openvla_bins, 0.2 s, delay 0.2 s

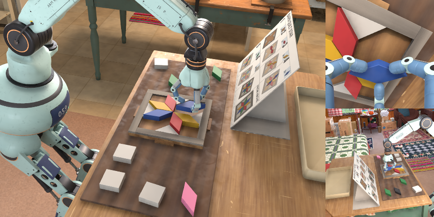R 94 -12 1139, -4 79 61, 93 25 -26, 40, tips 0 -30 133, 22 12 132, -25 13 133. Base. Camera 750, 4 -79 -62

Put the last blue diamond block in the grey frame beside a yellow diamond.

125 132 131 126 123 123 46 128 128 128 128 128 128 128 128 128 128 128 128
